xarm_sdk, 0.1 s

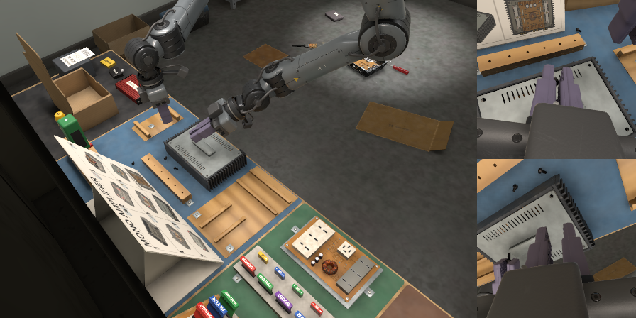R 295 -106 148, -5 7 -100, -35 -94 -5, 17. L 270 -2 124, 75 -43 -49, -49 -87 1, 8. Base. Camera 645 677 868, -40 -53 -75, -74 66 -7
right.set_servo_cartesian([295.4, -105.9, 148.1, -177.4, 4.3, -20.1])
right.set_gripper_position(151)
left.set_servo_cartesian([269.6, -2.0, 124.4, 179.0, -60.4, -28.7])
left.set_gripper_position(73)
base.move(0.0, 0.0, 0.0)

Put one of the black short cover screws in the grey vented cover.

right.set_servo_cartesian([287.8, -146.3, 141.1, -176.6, -5.2, -8.1])
left.set_servo_cartesian([286.8, 30.2, 108.0, 179.2, -44.2, -27.4])
left.set_gripper_position(48)
